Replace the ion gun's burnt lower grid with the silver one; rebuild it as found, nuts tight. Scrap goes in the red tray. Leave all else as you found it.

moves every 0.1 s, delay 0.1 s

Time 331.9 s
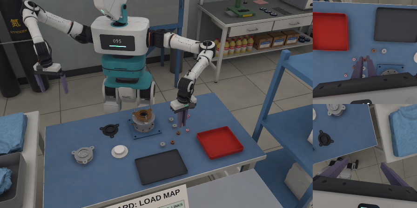C538 R358708542500600500401500512128e326616606 L537739500500600500416500446015e570657565

L503549497500481500500
L501541498500486500500
L500527500499493500500
L499514501
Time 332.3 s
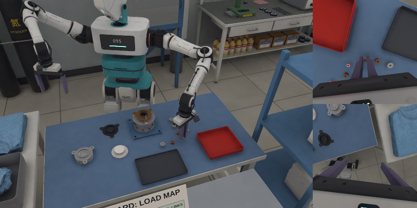C538 R358709542500600500401500512128e326616606 L538759499500600501431500427015e567663562

L500508501
L500505500
hold
hold
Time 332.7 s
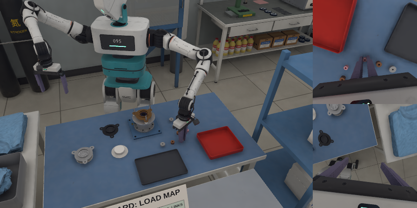C538 R358708542500600500401500512128e326616606 L538762499500600500432500427015e567664562

L500501500500500500540
L500501500500500500540
L500501500500500500540
L500501500500500500540
L500500500500500500540
L501500501501501499523
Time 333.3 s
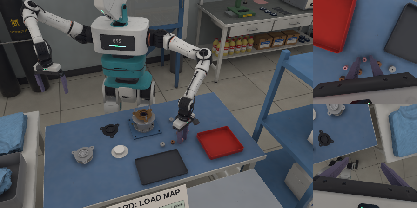C538 R358709542500600500401500512128e326616606 L538762499500600500432499427054e567664561

hold
L500500500500500500500
hold
hold
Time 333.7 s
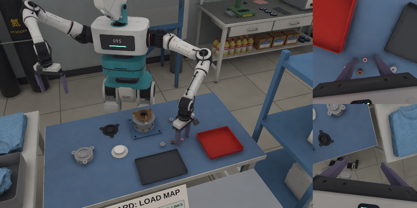C538 R358709542500600500401500512128e326616606 L538762499500600500432500427069e567664561

L500496500
L500488500
L499475500500498500500
L498461500500494500500e506484506
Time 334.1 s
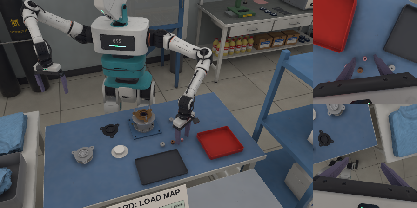C538 R358708542500600500401500512128e326616606 L538756499500600500433500426069e568662562

L496452501500492500500e505481507
L494450504500491500500e505482507
L488453507501491500500
L482455509501491500500
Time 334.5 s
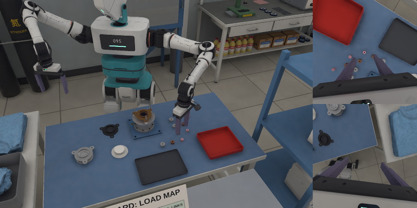C538 R358709542500600500401500512128e326616606 L535735500500600500443500418069e570655566

L474463513500491500500
L465474518500491500500
L459485521501492500500
L456494522501492501500
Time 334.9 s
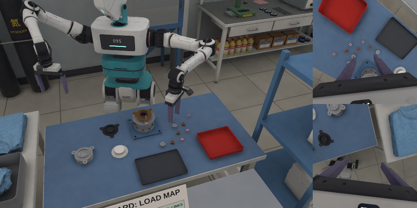C538 R358708542500600500401500512128e327616606 L520723508501600499455500411069e569651565

L455499522501491501500e490494488
L455501523501491500500e485492484
L455501523500491500500e483492483
L455500523500491501500
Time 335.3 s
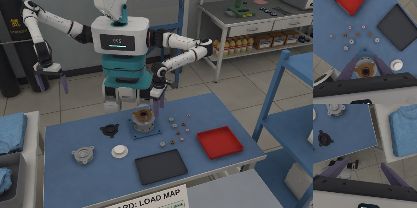C538 R358709542500600500401500512128e327616606 L500723518501600500467500406069e563648558

L457504522500491501500
L461514520501491500500
L471525514501493501500
L487534507
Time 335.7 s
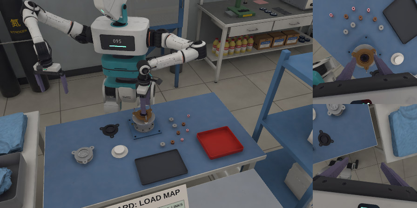C538 R357709542500600500401500512128e327616606 L484728526501600500479500402069e554649550

L498531502500499501500
L501517499
hold
L500500500
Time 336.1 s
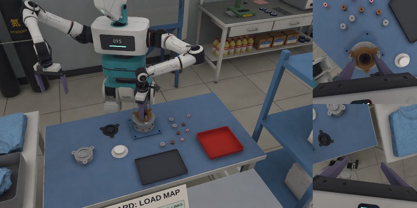C538 R358708542500600500401500512128e326616606 L483737526500600500480500402069e553653549

hold
hold
L500500500500500500460
L500500500500500500460
L500500500500500500460
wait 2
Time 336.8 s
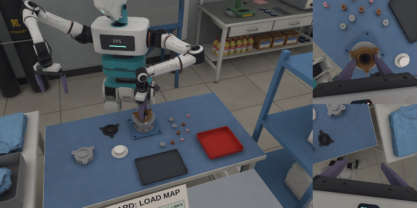C538 R358708542500600500401500512128e326616606 L483737527500600500480500402057e553653549

L500500500500500500490
L500498500500500500490
L500487500500500500490e500492501
L500474499e502485503
L500468500
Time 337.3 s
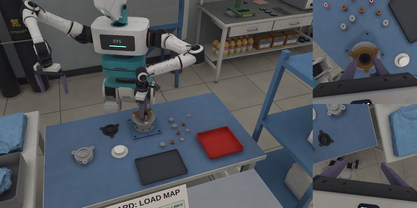C538 R358708542500600500401500512128e326615606 L483733526500600500480500402057e554650549

L503467500
L516473495
L532481489
L544490485
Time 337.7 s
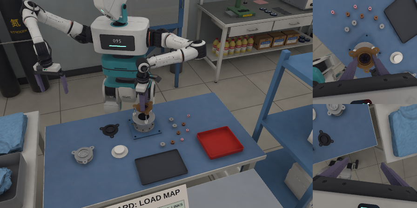C538 R357709542500600500401500512128e326615606 L488721525500600500480500402057e559647555

L549497484e526504526
L551500484e522503525
L551499483
L551499483
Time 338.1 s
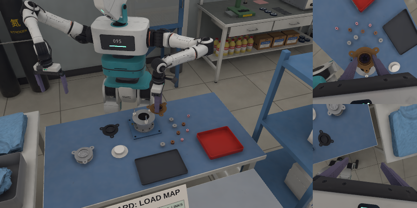C538 R358709542500600500401500512128e326616606 L510719518499600500480500402057e570649566

L550500483500499499500
L550500484
L550499484
L551499484
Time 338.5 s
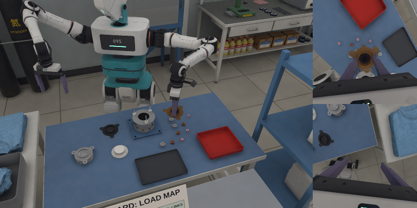C538 R358708542500600500401500512128e326616606 L532719511499600501481501402057e575652573

L551499483e504501507
L550499483e502498504
L550499483
L550499483
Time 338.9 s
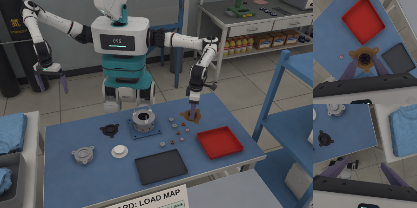C538 R358708542500600500401500512128e326615606 L555719503499600501481501402057e576652575

L549501483
L547509484499499499500
L543520485
L532533488
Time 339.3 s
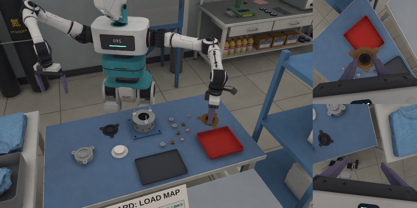C538 R358709542500600500401500512128e326615606 L577722497499600501482500402057e573654570

L520544492e492511487
L511549495e493512489
L505546497
L501533499
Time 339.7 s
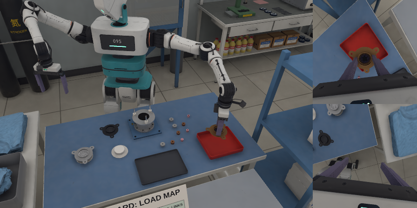C538 R358708542500600500401500512128e326616606 L585742494500600500482500402057e570660565

L499518500
L499509500
L499507500
L500504499
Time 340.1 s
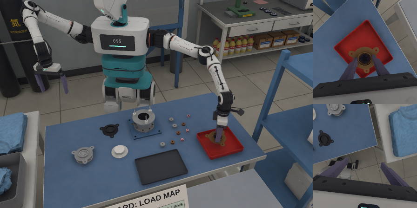C538 R358708542500600500401500512128e326616606 L585750494500600500482500402057e569663564

L500501500
hold
hold
L500507499
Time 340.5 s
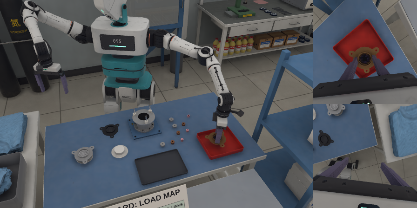C538 R358708542500600500401500512128e326616606 L585751494500600500482500402057e569663564

L500515499
L500518499
L500516499
L499512500
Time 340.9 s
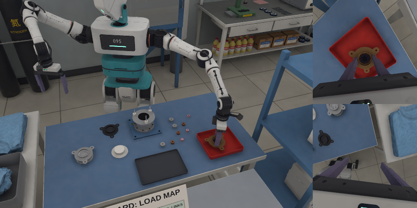C538 R358708542500600500401500512128e326616606 L585758493500600500482500402057e567667562

L500507500
L500503500
hold
hold
L500500500500500500517
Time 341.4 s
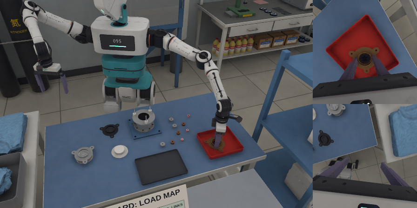C538 R358708542500600500401500512128e326616606 L585760493500600500482500402057e566668561

hold
hold
hold
hold
hold
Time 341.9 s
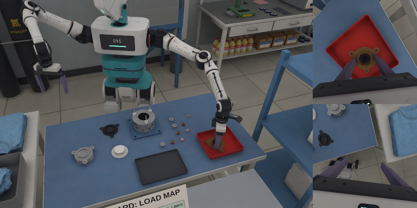C538 R358709542500600500401500512128e326616606 L585760493500600500482500402074e566668561

L500495500
L500486500
L500475500
L500466501
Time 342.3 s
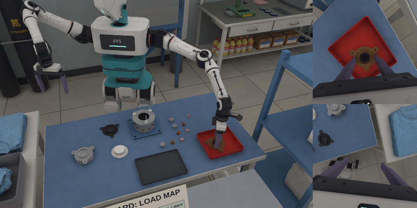C538 R358709542500600500401500512128e326616606 L585754493500600500482500402074e568665563

L500461500e507481508
L501459500
L498457500500498500500
L496454501500495500500
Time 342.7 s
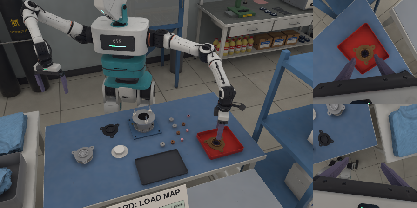C538 R358709542500600500401500512128e326616606 L585736493500600499483499401074e571658567

L490454502501494500500
L481456503501493500500
L470465505501492500500e503486508
L460476506500492500500
